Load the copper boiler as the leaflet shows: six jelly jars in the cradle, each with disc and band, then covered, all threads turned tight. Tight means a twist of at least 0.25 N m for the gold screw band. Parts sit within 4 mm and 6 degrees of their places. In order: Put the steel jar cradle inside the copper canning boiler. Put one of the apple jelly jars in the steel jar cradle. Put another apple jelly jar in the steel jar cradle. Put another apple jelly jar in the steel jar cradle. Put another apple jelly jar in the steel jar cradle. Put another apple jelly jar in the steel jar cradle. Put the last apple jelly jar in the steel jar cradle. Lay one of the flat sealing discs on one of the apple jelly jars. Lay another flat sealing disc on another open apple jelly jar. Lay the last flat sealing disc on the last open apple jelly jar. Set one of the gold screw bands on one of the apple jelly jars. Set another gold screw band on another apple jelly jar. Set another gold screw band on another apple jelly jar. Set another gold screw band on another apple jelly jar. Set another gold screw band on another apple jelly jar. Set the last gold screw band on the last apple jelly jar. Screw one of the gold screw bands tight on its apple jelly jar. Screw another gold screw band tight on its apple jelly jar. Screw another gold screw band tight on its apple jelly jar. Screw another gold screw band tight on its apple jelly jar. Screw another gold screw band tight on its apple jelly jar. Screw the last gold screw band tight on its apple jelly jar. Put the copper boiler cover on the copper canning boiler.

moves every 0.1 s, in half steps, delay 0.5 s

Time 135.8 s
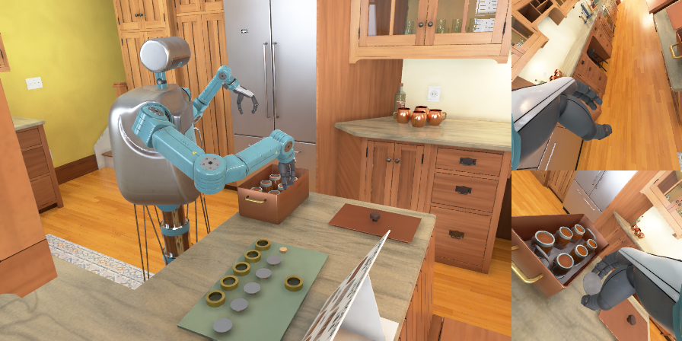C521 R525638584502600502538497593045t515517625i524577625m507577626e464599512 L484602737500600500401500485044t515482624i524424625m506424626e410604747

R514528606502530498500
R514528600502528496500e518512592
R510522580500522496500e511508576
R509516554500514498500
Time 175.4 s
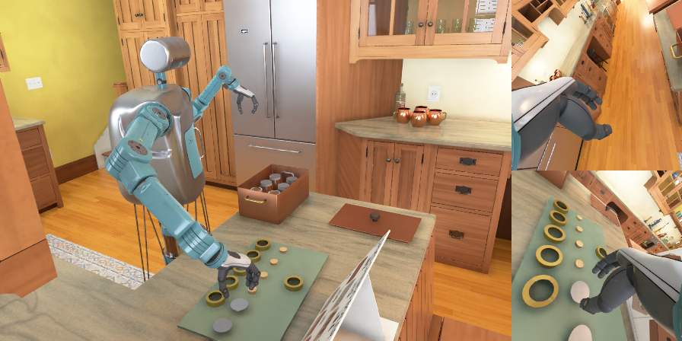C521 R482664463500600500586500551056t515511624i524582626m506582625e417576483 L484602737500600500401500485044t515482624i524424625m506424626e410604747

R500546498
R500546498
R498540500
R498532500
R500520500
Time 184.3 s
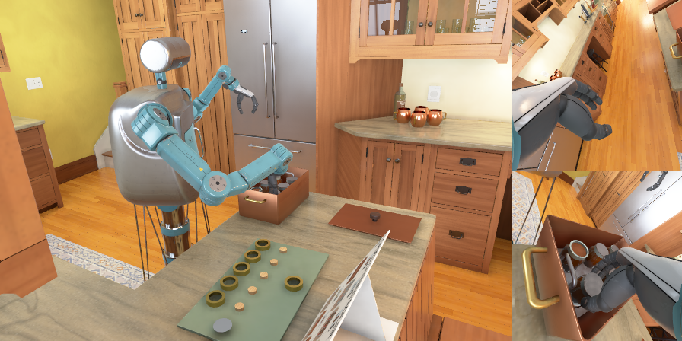C521 R512657601501600503490498599053t515513624i524581626m506581625e463620533 L484602737500600500401500485044t515482624i524424625m506424626e410604747

R487422448500516500500
R480452418500522500500
R474484399500528502500
R474506393500530502500
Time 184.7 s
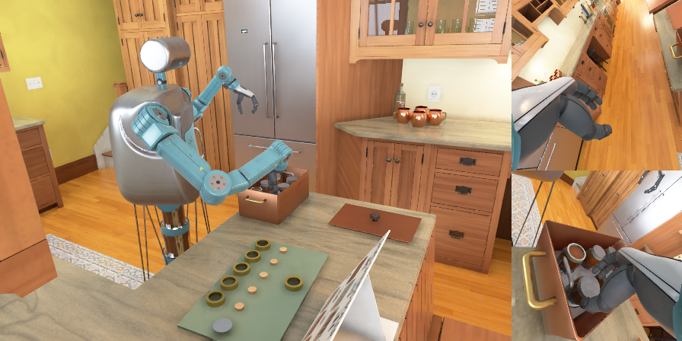C521 R512652601501600503490498599055t515512624i524581626m506582625e463619532 L484602737500600500401500485044t515482624i524424625m506424626e410604747

R474516391500530502500
R474520391500530502500
R474520391498532502500
R472520393498532502500
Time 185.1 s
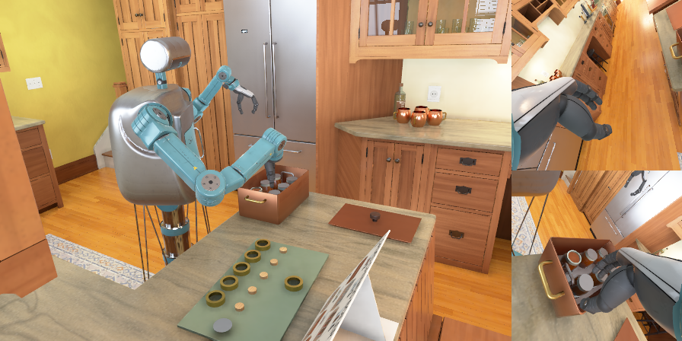C521 R508639585502600502506498600056t515511624i524582626m506582625e457615518 L484602737500600500401500486044t515482624i524424625m506424626e410604747

R472520393498530500500
R474520393500530500500
R474520393500530500500
R476520396500530502500e427430461
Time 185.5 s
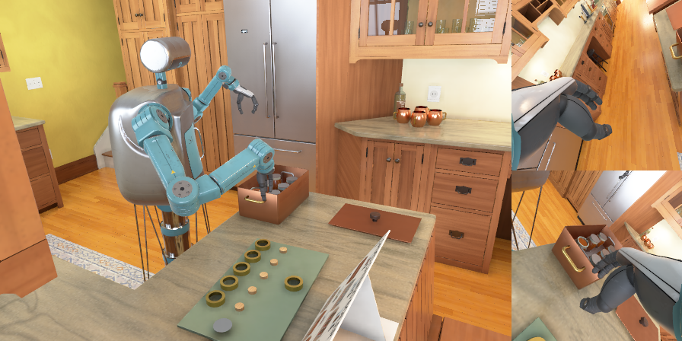C521 R503642565501600502525498597056t515511624i524582626m506582625e444613505 L484602737500600500401500486044t515482624i524424625m506424626e410604747

R476518400498528502500e434458479
R476520400498530502500e434492495
R474522395498530502500e432518507
R472522389498532502500e436526513
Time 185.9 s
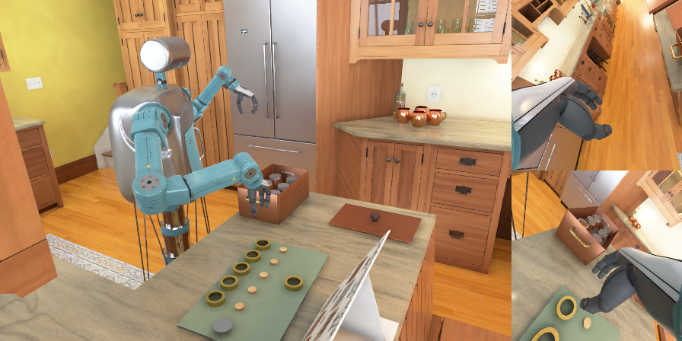C521 R497646543502600502546498589056t515511624i524582626m506582625e425604492 L484602737500600500401500486044t515482624i524424625m506424626e410604747

R470522389498532502500e444526515
R470522389498532502500e454522515
R472522391500532502500e464518513
R472522391500532502500e474514511
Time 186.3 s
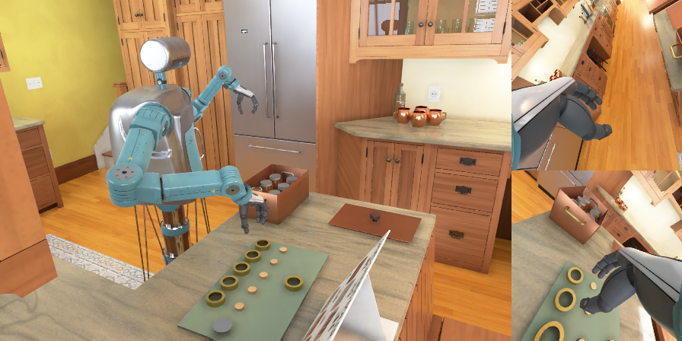C521 R492650521502600501564498577056t515511624i524582626m506582625e411595487 L484602737500600500401500485044t515482624i524424625m506424626e410604747

R472524391498530502500e482512510
R472524391498530502500e490508506
R472522393500532502500e498506502
R472522393500532502500e506504500
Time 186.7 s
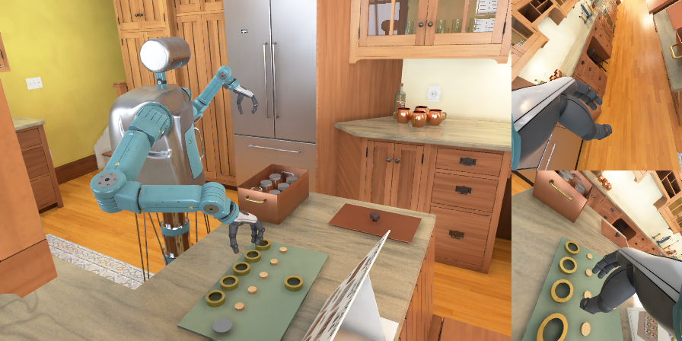C521 R486654498501600501580499560056t515511624i524582626m506582625e399600490 L484602737500600500401500485044t515482624i524424625m506424626e410604747

R474522393498532502500e514502498
R474520395498530502500e520500496
R476518406498528500500e524500494
R481516426498522500500e526500495
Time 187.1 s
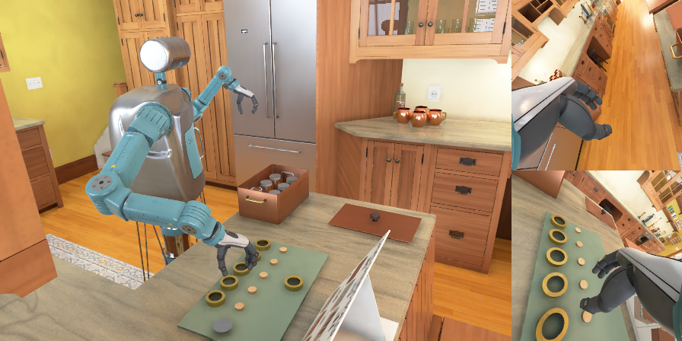C521 R480658475501600500591499541056t515511624i524582626m506582625e395602491 L484602737500600500401500486044t515482624i524424625m506424626e410604747

R489512450498514502500e522496496
R494506476
R498502494500502500500
hold
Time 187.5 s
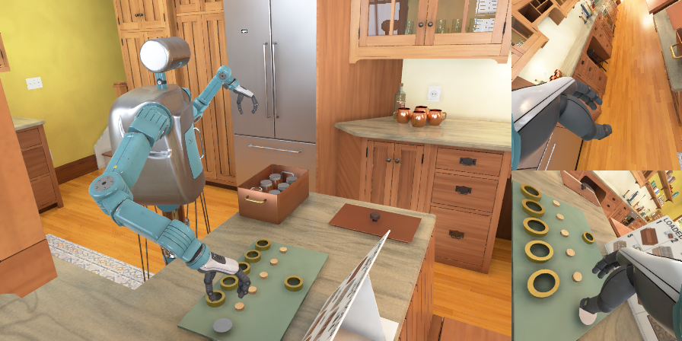C521 R474662453500600501598499520056t515511624i524582626m506582625e398603491 L484602737500600500401500486044t515482624i524424625m506424626e410604747

hold
R502518500
R504536500498500502500
R504544500
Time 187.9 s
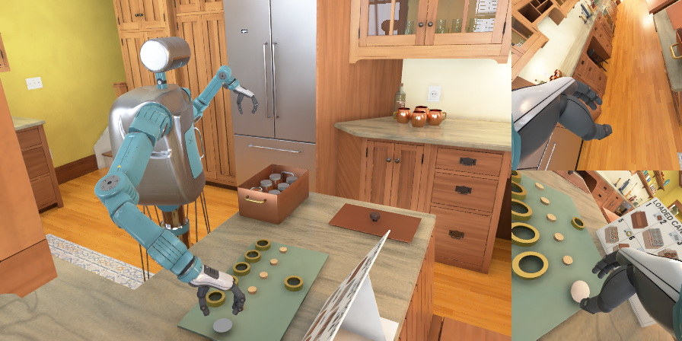C521 R472664444500600500599500511056t515511624i524582626m506582625e402602490 L484602737500600500401500485044t515482624i524424625m506424626e410604747

R502544500
R500540500
R500534500
R500520500
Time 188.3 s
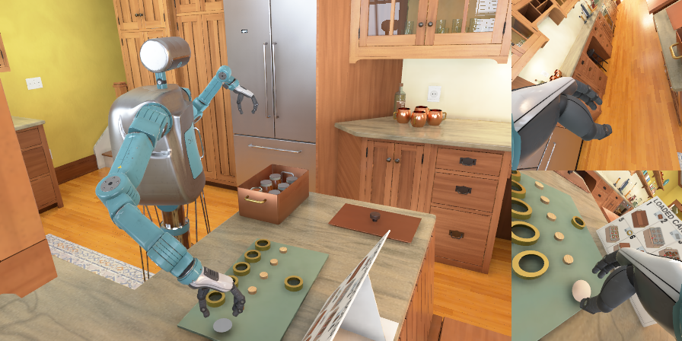C521 R472667444500600500599500511056t515511624i524582626m506582625e403603490 L484602737500600500401500485044t515482624i524424625m506424626e410604747

hold
hold
Rt500503500i500498500m500497500
Rt500505500i500495500m500495500
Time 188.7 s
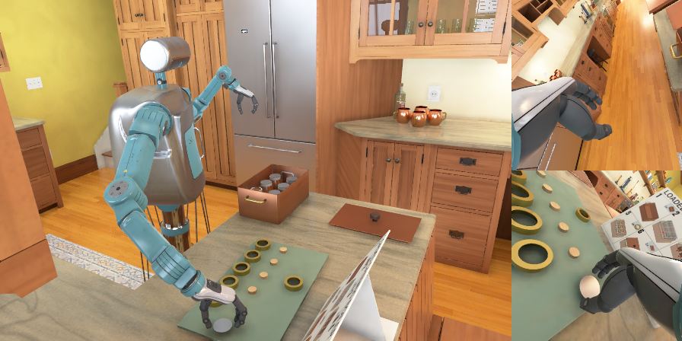C521 R473675444500600500599500511056t515511624i524582626m506582625e407607492 L484602737500600500401500485044t515482624i524424625m506424626e410604747

Rt500505500
Rt500502500i500499500m500499500
Rt500502500i500499500m500499500
Rt501500500i500499500
Rt500501500i500498500
Rm500499500
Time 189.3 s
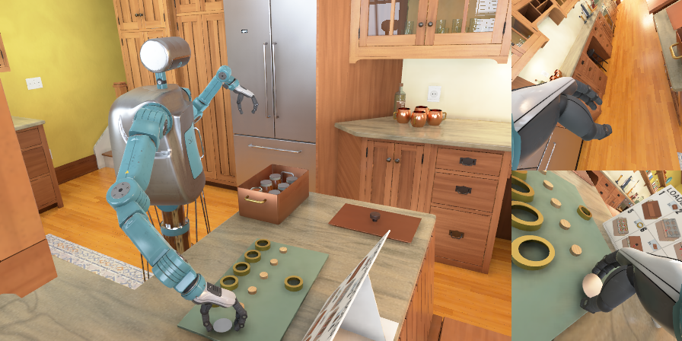C521 R473677444500600499599500511052t515514624i524580626m506580625e408608492 L484602737500600500401500485044t515482624i524424625m506424626e410604747

hold
hold
R500488500
R500476500
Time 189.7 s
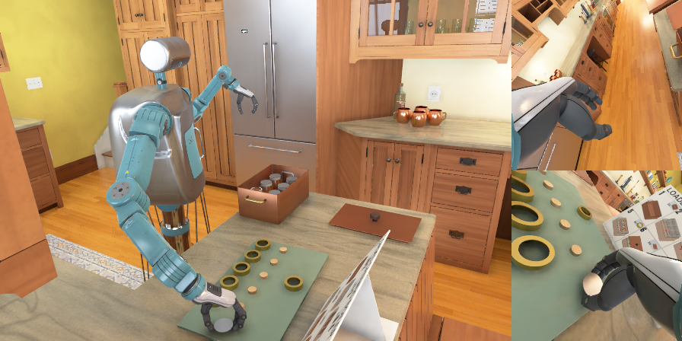C521 R473677444500600499599500511046t515516624i524577626m506578625e408608492 L484602737500600500401500485044t515482624i524424625m506424626e410604747

R500472500
R500478500
R500486500
hold
hold
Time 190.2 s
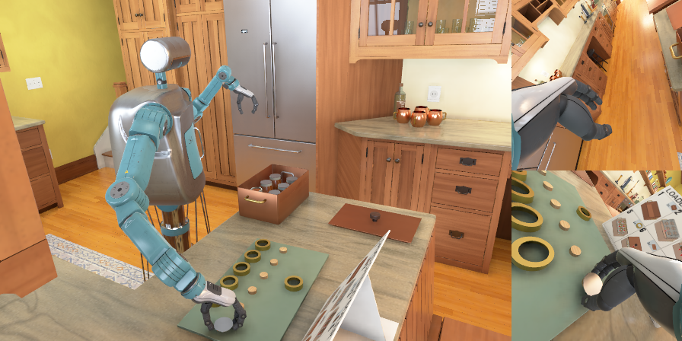C521 R473675444500600499599500511045t515517624i524577626m506577625e408608492 L484602737500600500401500485044t515482624i524424625m506424626e410604747

hold
R510488518500492500500
R521476540500482500500
R533462561500474500500
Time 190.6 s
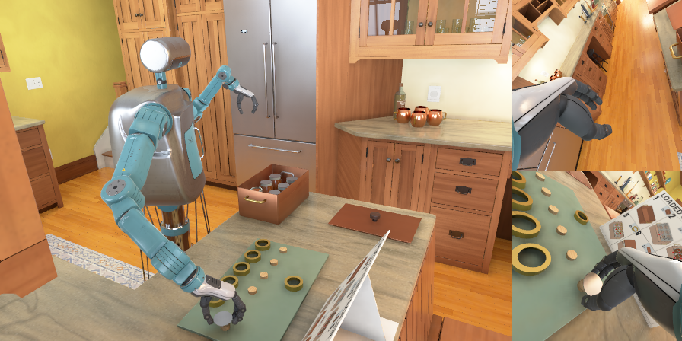C521 R473671444500600499599500511045t515517624i524577626m506577625e405606491 L484602737500600500401500485044t515482624i524424625m506424626e410604747

R541452575502468500500e494480490
R544448583502464498500e500476488
R546450585502464498500
R544450587502466498500
R542452589500466500500
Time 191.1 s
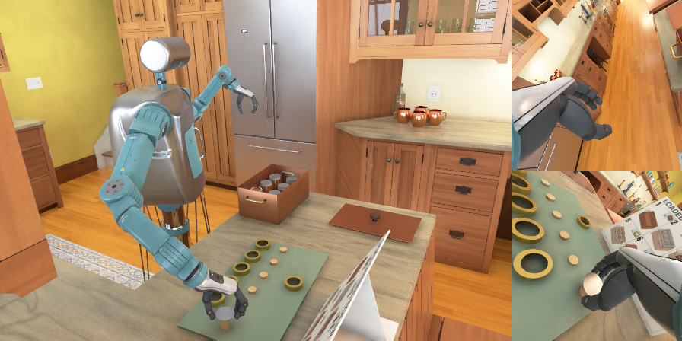C521 R475669448500600499599501517045t515517624i524577626m506577625e404605491 L484602737500600500401500485044t515482624i524424625m506424626e410604747

R538454593500470500500
R536456595502472498500
R534460597502476498500
R532462597502478500500e526472491
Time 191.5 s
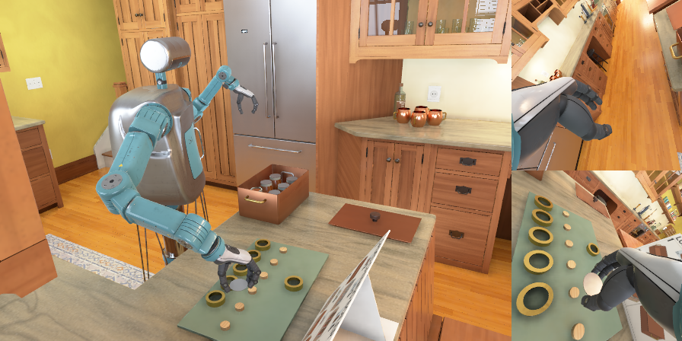C521 R485657467500600499590500543045t515517624i524577626m506577625e404600489 L484602737500600500401500485044t515482624i524424625m506424626e410604747

R530466599502480500500e526470491
R528468601502484498500e528468491
R524472602502488498500e530470493
R520474604502490498500e532480497
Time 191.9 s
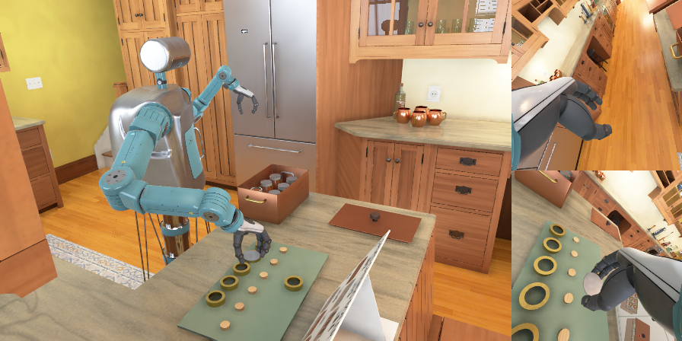C521 R493649484501600499581500559045t515517624i524577626m506577625e407597488 L484602737500600500401500485044t515482624i524424625m506424626e410604747

R518478606e532500503
R516482606502498498500e536528511
R512486608
R508490610502504498500
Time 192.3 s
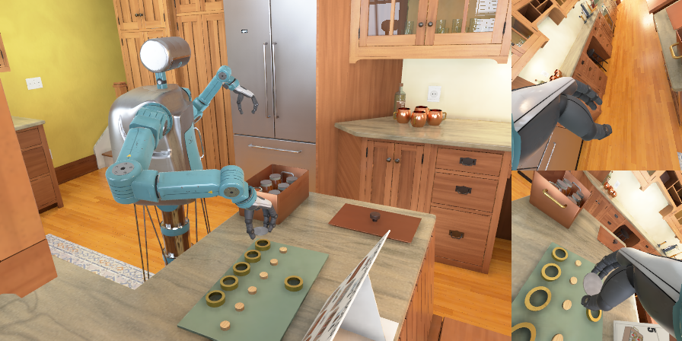C521 R499642505501600499571500570045t515517624i524577626m506577625e413591486 L484602737500600500401500485044t515482624i524424625m506424626e410604747

R504492610500508498500
R500496610500510498500
R496500610502514500500
R492504610502518500500
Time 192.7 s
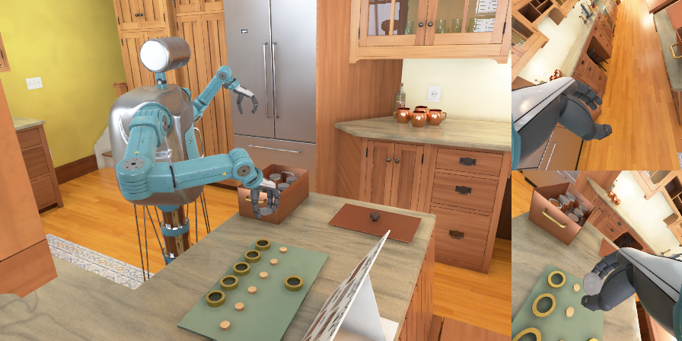C521 R503637527502600499568499573045t515517624i524577626m506577625e420591486 L484602737500600500401500485044t515482624i524424625m506424626e410604747

R490508608500520498500
R488512608500524498500
R484514608500526498500
R482516608500528500500
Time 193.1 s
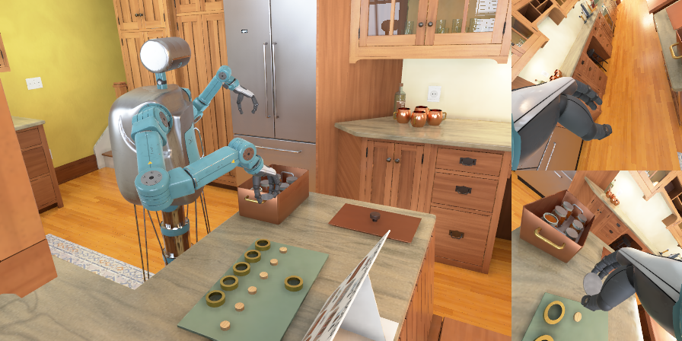C521 R504635550503600499571499570045t515517624i524577626m506577625e429602492 L484602737500600500401500485044t515482624i524424625m506424626e410604748

R478520606500532500500
R476522604502534498500
R474522600502534498500
R476522592500532498500
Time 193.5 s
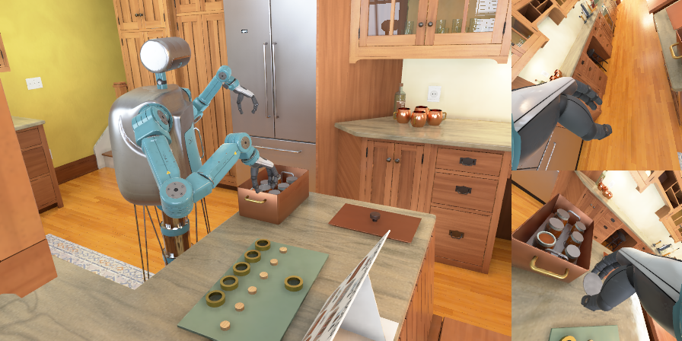C521 R502637572503600499581498559045t515517624i524577626m506577625e441615504 L484602737500600500401500485044t515482624i524424625m506424626e410604748

R481520574498528498500
R485514552500520500500
R491508526500510500500
hold
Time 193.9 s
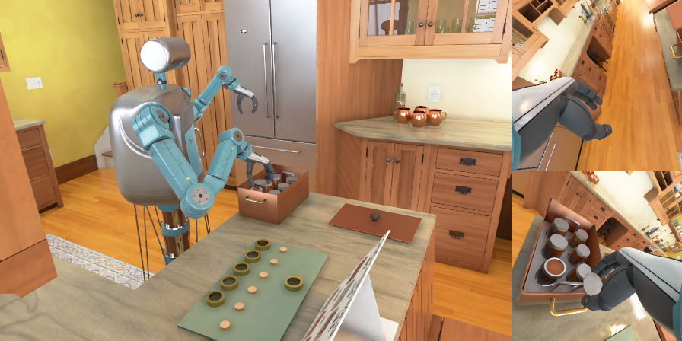C521 R497642597503600499593497537045t515517624i524577626m506577625e451630531 L484602737500600500401500485044t515482624i524424625m506424626e410604748

R500500500
hold
hold
R500524500498500500500
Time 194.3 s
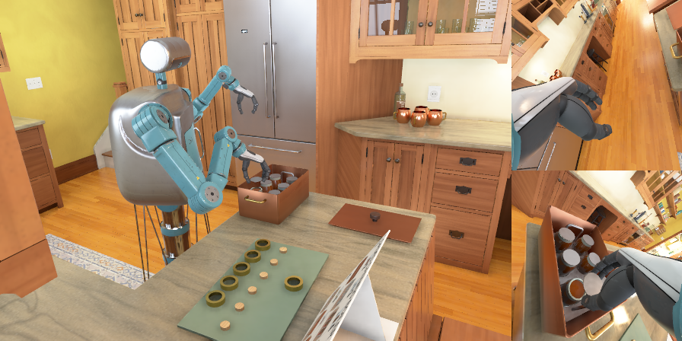C521 R494645611503600498598497520045t515517624i524577626m506577625e452633545 L484602737500600500401500485044t515482624i524424625m506424626e410604748

R502546500
R502548500498500500500
R502538500
R500528500
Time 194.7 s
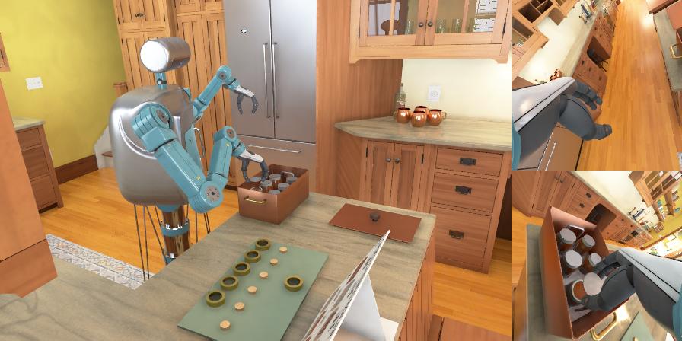C521 R494645612504600498598497519045t515517624i524577626m506577625e452634546 L484602737500600500401500485044t515482624i524424625m506424626e410604747

R500520500
hold
hold
hold
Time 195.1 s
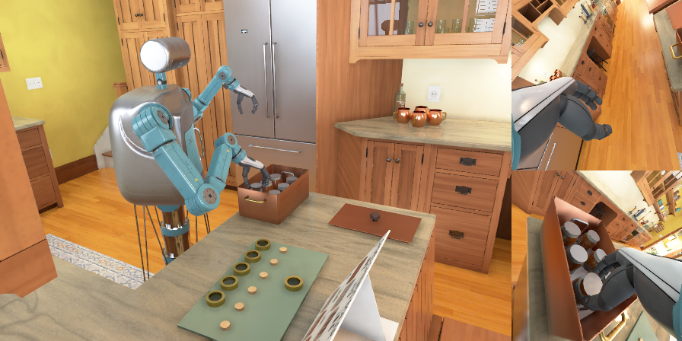C521 R494654612503600496598497519045t515517624i524577626m506577625e449636544 L484602737500600500401500485044t515482624i524424625m506424626e410604747

Rt500495500i500505500m500504500
hold
hold
hold
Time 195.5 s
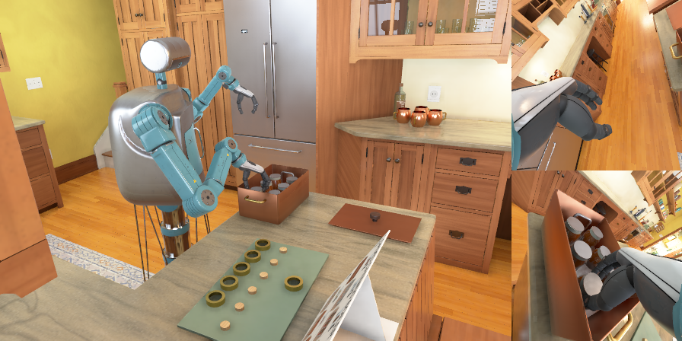C521 R494657612504600497598497519045t515517624i524577626m506577625e448636543 L484602737500600500401500485044t515482624i524424625m506424626e410604747

R500486498
R500460498
R504438482t500495500i500505500m500506500
R513428454
R519438424
R526460402
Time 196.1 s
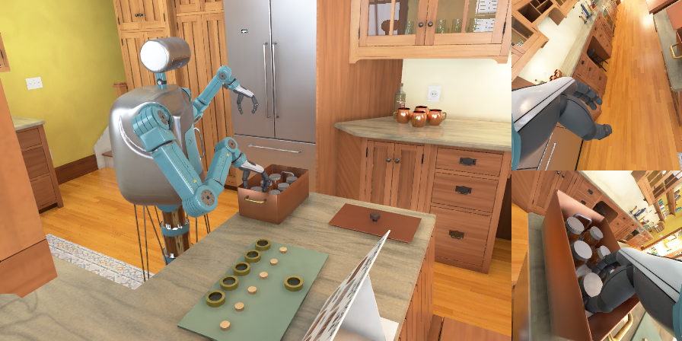C521 R494657612504600497598497519054t515512624i524581626m506581625e448636543 L484602737500600500401500485044t515482624i524424625m506424626e410604747

R528478393
R530484391500500502500e474466403
R530482389
R528482389
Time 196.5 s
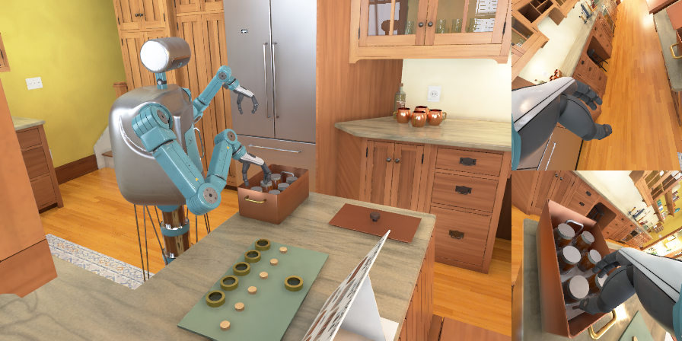C521 R495646607504600497598497519061t515509624i524585626m506585625e451634542 L484602737500600500401500485044t515482624i524424625m506424626e410604747

R526486388
R522488386502500500500
R514494384
R506500384
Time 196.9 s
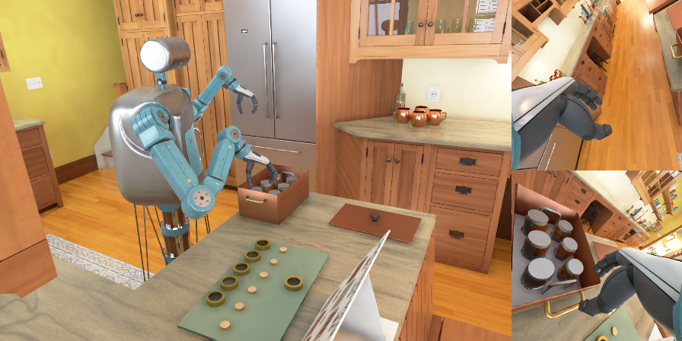C521 R500639586503600497598497519064t515507624i524586626m506587625e448628525 L484602737500600500401500485044t515482624i524424625m506424626e410604747

R498506386500502502500
R488510386
R480516388e415434450
R472520391500500500500e414472476
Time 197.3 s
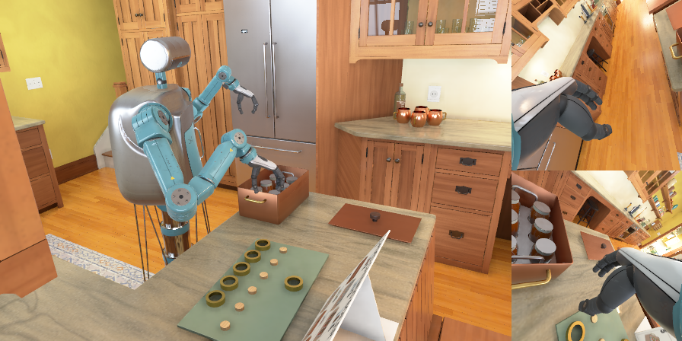C521 R506636562503600498598498519064t515507624i524586626m506587625e439619507 L484602737500600500401500486044t515482624i524424625m506424626e410604747

R462526397e414506498
R454534399500500502500e414522512
R446538403500500502500
R440542407
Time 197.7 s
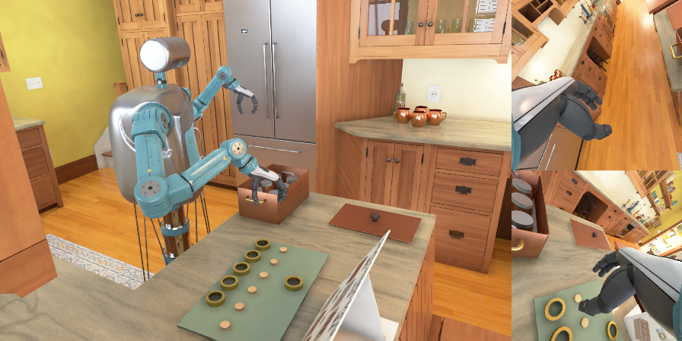C521 R505637538502600498598499519064t515507624i524586626m506587625e423606492 L484602737500600500401500486044t515482624i524424625m506424626e410604747

R436544411
R434544415
R436546415500500502500
R436546415
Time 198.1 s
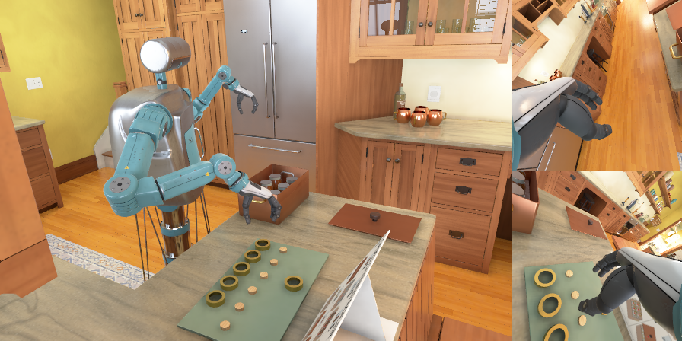C521 R498642516502600499598498520064t515507624i524586626m506587625e405604491 L484602737500600500401500485044t515482624i524424625m506424626e410604747

R436544417
R438544419500502502500
R445538429
R459528447
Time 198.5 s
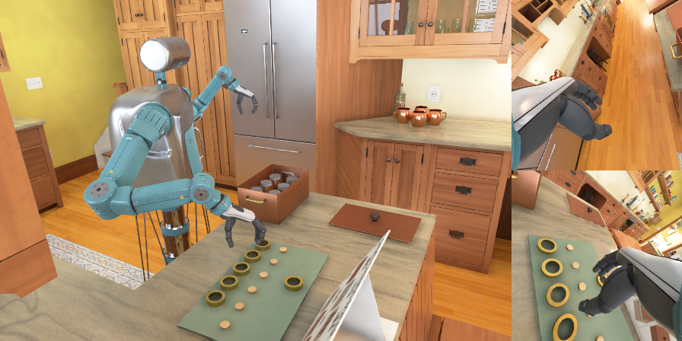C521 R483652495502600499598499519064t515507624i524586626m506587625e387609498 L484602737500600500401500485044t515482624i524424625m506424626e410604747

R475518468
R488508486
hold
hold
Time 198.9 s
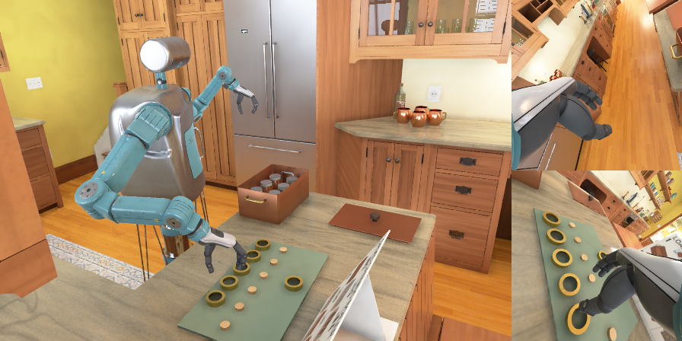C521 R471660480501600500598499519064t515507624i524586626m506587625e382610501 L484602737500600500401500485044t515482624i524424625m506424626e410604747

hold
R502518500
R504536500500498502500
R504544500
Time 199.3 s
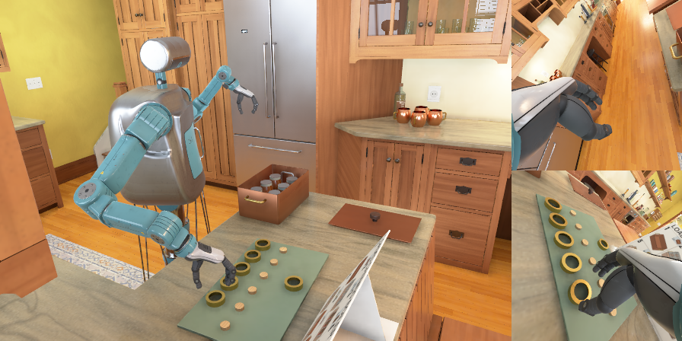C521 R464664472501600500598499519064t515507624i524586626m506587625e381611502 L484602737500600500401500485044t515482624i524424625m506424626e410604747

R502544498
R500540500
R500532500
R500518500
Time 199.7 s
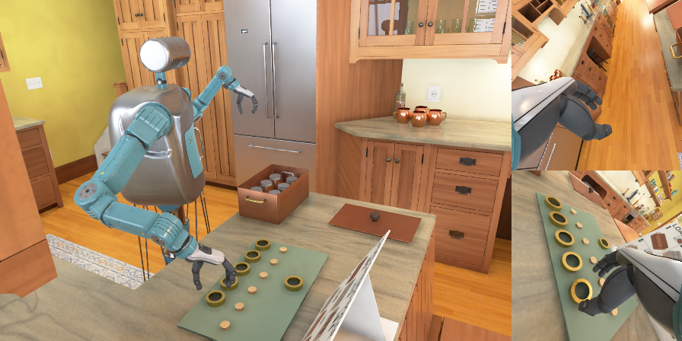C521 R465668472500600500598500519064t515507624i524586626m506587625e382612502 L484602737500600500401500485044t515482624i524424625m506424626e410604747

hold
hold
Rt500504500i500498500m500497500
Rt500506500i500496500m500495500
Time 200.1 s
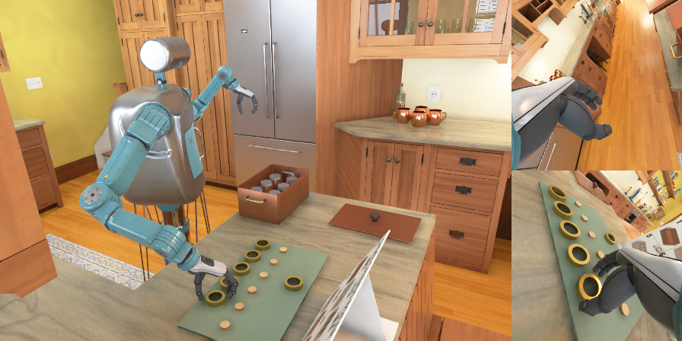C521 R465675472499600500598501520064t515507624i524586626m506587625e384614503 L484602737500600500401500485044t515482624i524424625m506424626e410604747

hold
Rt500505500i500496500m500495500
Rt500504500i500495500m500495500
Rt500504500i500495500m500495500
Rt500499500i500495500m501500500
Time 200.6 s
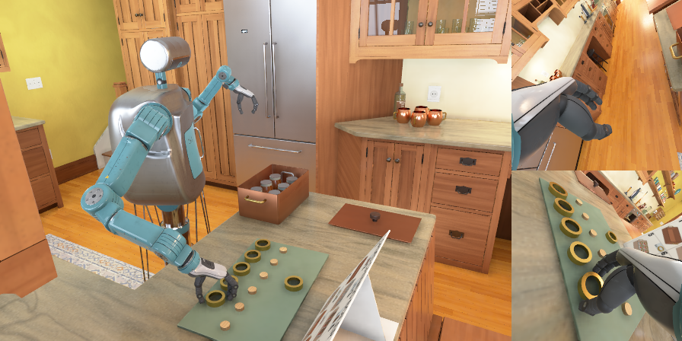C521 R465677472500600500598500520059t515510624i524584626m506584625e384615503 L484602737500600500401500485044t515482624i524424625m506424626e410604747

Rt500502500i500499500m500499500
Rt501508499i499498499m500497499
Rt501514498i499496499m500494498
Rt501514498i499494499
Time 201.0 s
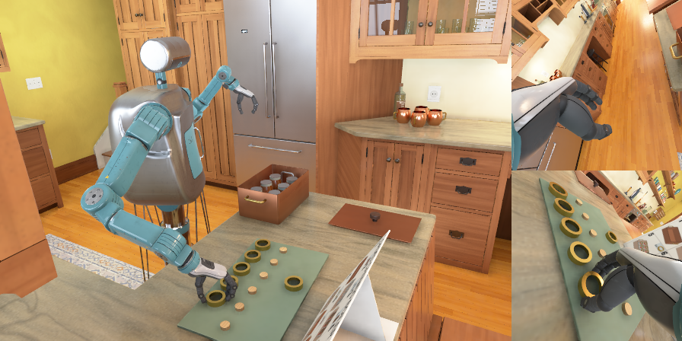C521 R465677472499600500598500520051t515514624i524580626m506580625e384615503 L484602737500600500401500485044t515482624i524424625m506424626e410604747

Ri499493500m500493499
Ri499492499
hold
Rt500513499
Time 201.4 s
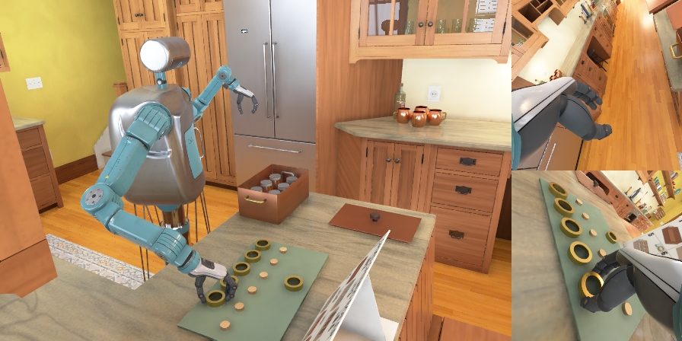C521 R465677472499600500598501520050t515514624i524579625m506579625e384615503 L484602737500600500401500485044t515482624i524424625m506424626e410604747

hold
R500486500
R502460502
R510436514500496500500
